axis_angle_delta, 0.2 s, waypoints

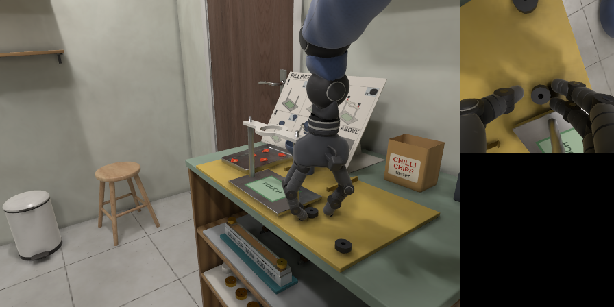R 812 -381 35, 2 6 -100, -61 79 3, 39, tips 0 -31 177, 15 30 178, -15 30 178. Base. Camera 232 -606 386, 74 58 -34, 60 -80 -5

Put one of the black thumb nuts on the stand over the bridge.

position: 0.0 0.0 0.0; gripper: 3.0; thumb: 0.0 0.5 0.0; index: 0.0 -0.4 0.0; middle: 0.0 -0.5 0.0
base: 0.0 0.0 0.0
